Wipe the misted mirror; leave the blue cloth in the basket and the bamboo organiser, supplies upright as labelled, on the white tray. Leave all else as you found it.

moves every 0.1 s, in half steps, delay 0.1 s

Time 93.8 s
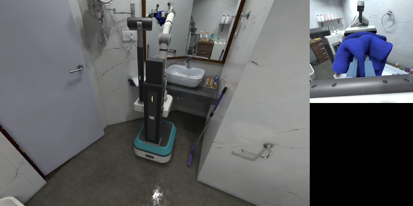C534 R526501686463517592593500537012e526541556

R438522483
R411508472
R407504472
R407504474
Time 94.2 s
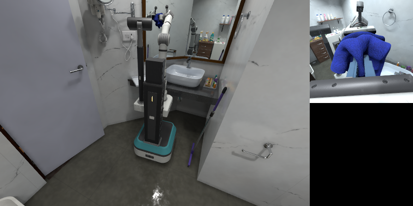C534 R514505681464517592593500536012e522540546

R407504474
R407508474
R419516478
R462532495
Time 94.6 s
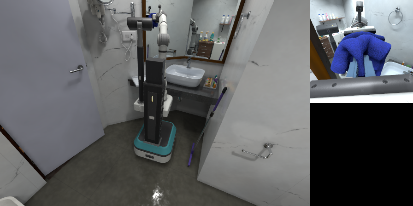C534 R499505675465517592593500536012e522539540

R514544514
R559534529
R579518538
R587506542
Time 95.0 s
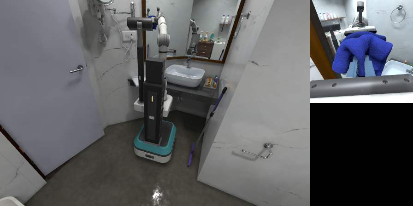C534 R501511676464517592593500537012e521539539

R587504542
R587504542
R585504542
R571504538
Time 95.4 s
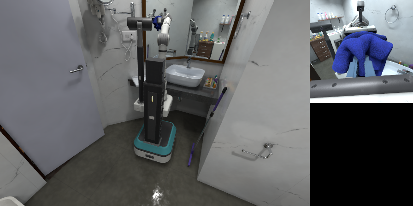C534 R519511683463517592593500537012e523540549

R551504531
R526504521
hold
hold
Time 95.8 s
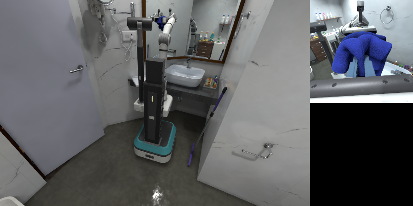C534 R528511687463517592593500537012e525540553

hold
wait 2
R508508490
R517514466498502500500
R527524433494504500500
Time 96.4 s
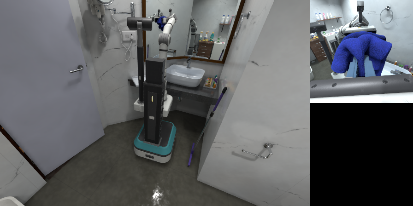C534 R529512686464517592593500537012e525540552

R530538415488504498500
R525562431478508496500
R515582460468512497500
R508590478464514497500
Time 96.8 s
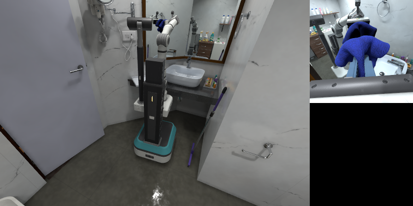C534 R535523671468527591595503532012e520540538

R506590482464514495500
R506590482464514495500
R506590482464514497500
R504588482464514497500
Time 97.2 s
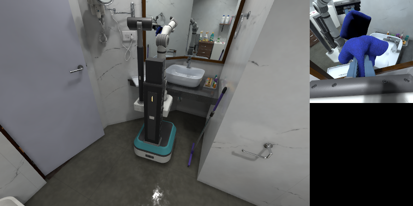C534 R536540668477548585597506522012e519540535

R504588482464516497500
R504588482464516497500
R504588482464514497500
R504586482464514495500
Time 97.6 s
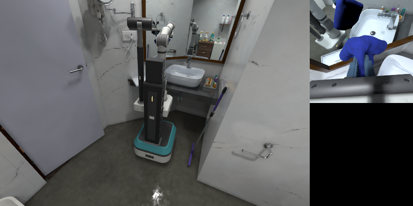C534 R537561664489571569599508508012e520540536

R506586480464514495500
R504586478464514497500
R504586478464514497500
R504586480464514497500
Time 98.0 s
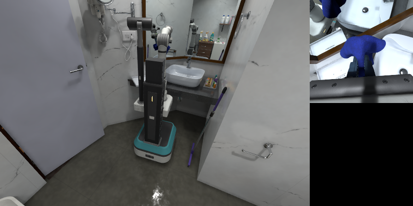C534 R538577660496585552600506498012e521539540

R504582480466514497500
R502570482470512497500
R502550486476510497500
R502528492
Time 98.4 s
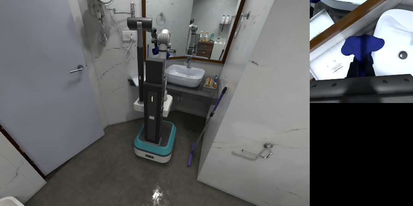C534 R539594656503595530599501487012e522540547

R500510496496502500500
R500500498
hold
hold
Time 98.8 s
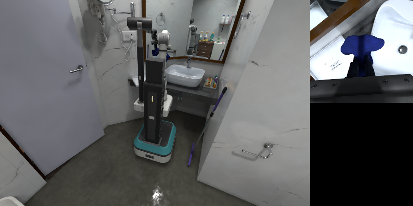C534 R539597655504597524599500485012e523540549

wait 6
E502500
E515504
E538511
E567520
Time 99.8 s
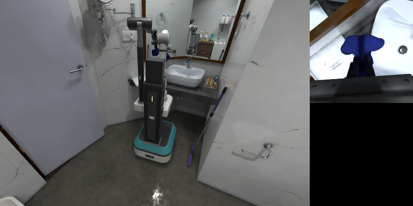C534 R539597655504597525599500485012e523540549

E597529
E624537
E646543
E661547
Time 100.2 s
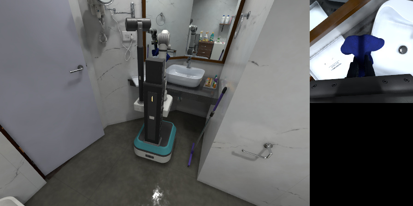C534 R539597655504597525599500485012e523540549

E668550
E668550
E661548
E646543
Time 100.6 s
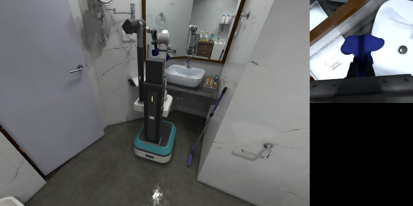C534 R539597655504597525599500485012e523540549

E625537
E598529
E566520
hold
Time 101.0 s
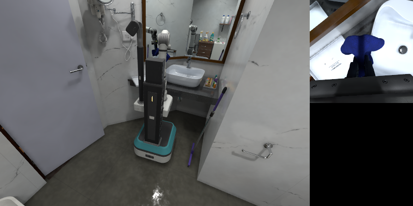C534 R539597655504597525599500485012e523540549

hold
hold
hold
hold
hold
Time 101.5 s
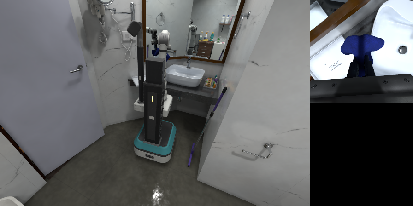C534 R539597655504597525599500485012e523540549

hold
B499500500
B495500498
B490500496
B484500493
B478500489
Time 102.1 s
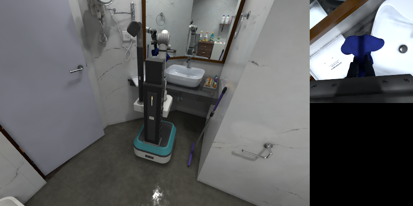C534 R538597652504597524599500485012e521540545

B472500485
B467500482
B462500479
B457501476
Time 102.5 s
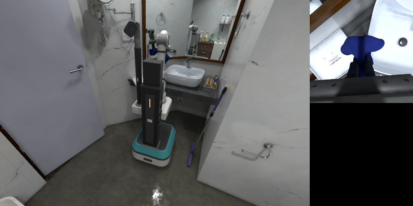C534 R537597640504597524598500482012e517540533

B452501473
R500498498500502500500 B449501471
B445501468
B442502466
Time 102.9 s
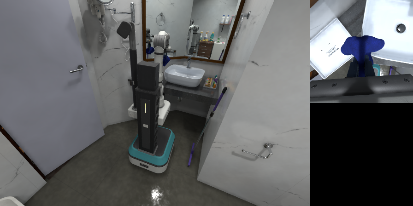C534 R535597620506597524597500477012e511540513

B440502465
R502500500 B438503463
B437503462
B436503464
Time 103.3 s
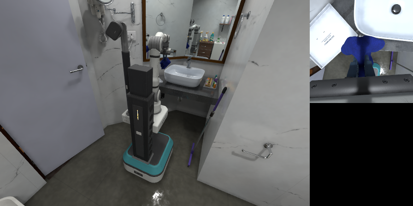C534 R534597594507597524596500471012e502540489

B436504465
B436504465
B437504467
B439504468
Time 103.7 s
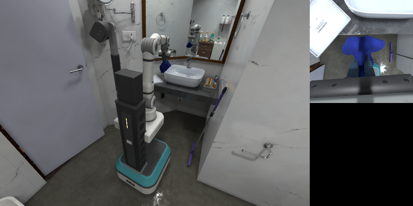C534 R530597567509597523593500464011e490540464

B442504471
B445504473
B447505476
R498500500 B451505478
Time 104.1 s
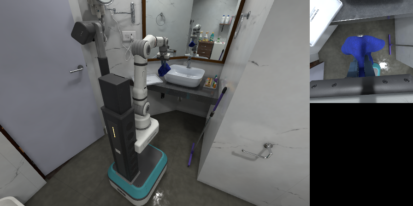C534 R526597542511597522590500457011e479540443

B455504484
B460504489
B465504493
B470503496
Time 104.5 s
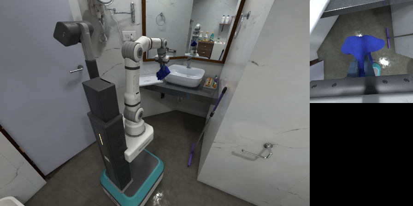C534 R522597523512597522587500451011e470540428

B475503499
B480503500
R500500502 B486503500
B493503500
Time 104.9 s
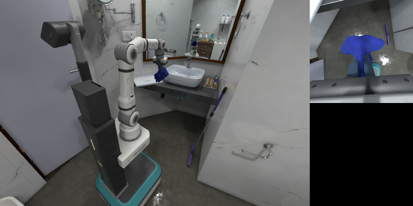C534 R518597515513597521587500450011e465540421

B496503501
B494503504
B489503508
B483503514
